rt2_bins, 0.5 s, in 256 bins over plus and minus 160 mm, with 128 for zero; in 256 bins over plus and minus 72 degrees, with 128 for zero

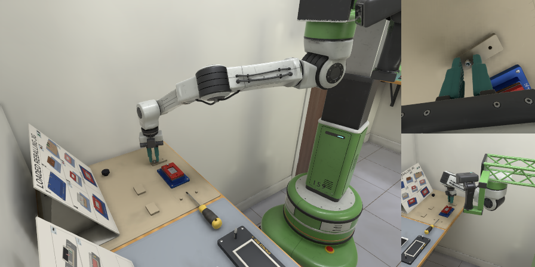R 711 -488 30, 0 0 -100, -82 57 0, 18. Base. Camera 1189 316 630, -61 -64 -47, -71 70 -3

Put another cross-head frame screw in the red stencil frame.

0 128 128 126 128 128 128 255 128 128 128
